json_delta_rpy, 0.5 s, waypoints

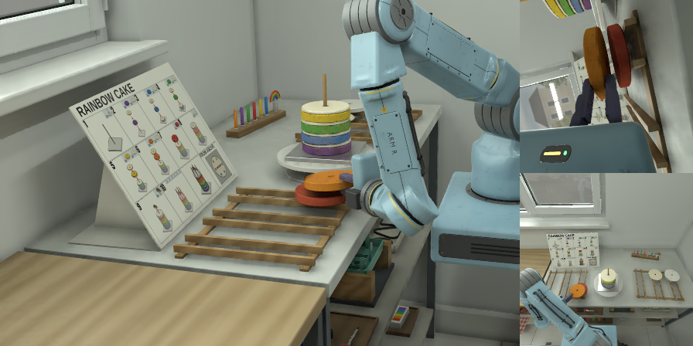R 347 193 58, 74 -66 -11, -8 7 -99, 17. Base. Camera -19 1576 570, 35 -88 -31, -94 -35 -5

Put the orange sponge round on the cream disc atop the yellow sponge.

{"arm": {"position": {"x": 12.9, "y": -5.9, "z": 50.0}, "rotation": {"roll": -3.9, "pitch": -5.2, "yaw": 3.8}, "grip": 0.23}, "base": {"forward": 0.0, "left": 0.1, "turn_left": 0.0}}
